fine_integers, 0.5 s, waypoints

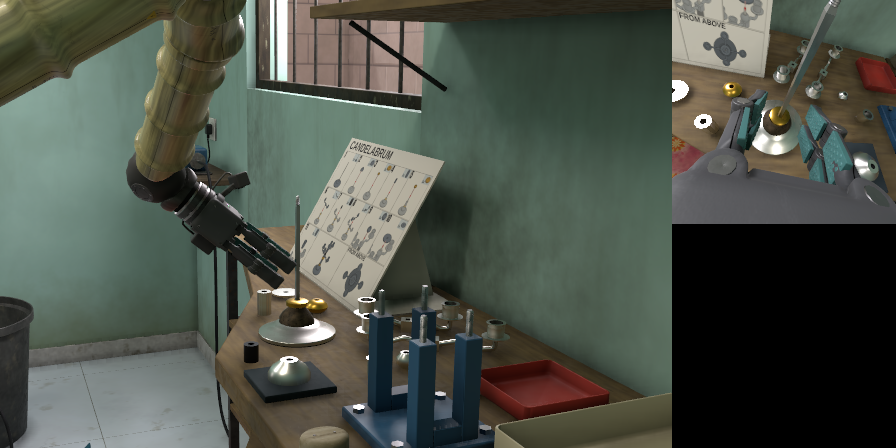R 719 63 936, 75 -17 -64, -22 -98 0, 53. Camera 282 -1122 1259, 41 89 -20, 91 -41 1
71927,6343,93628,27473,-3009,12899,5288

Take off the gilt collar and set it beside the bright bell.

75968,5323,90013,27445,-3045,12875,5286
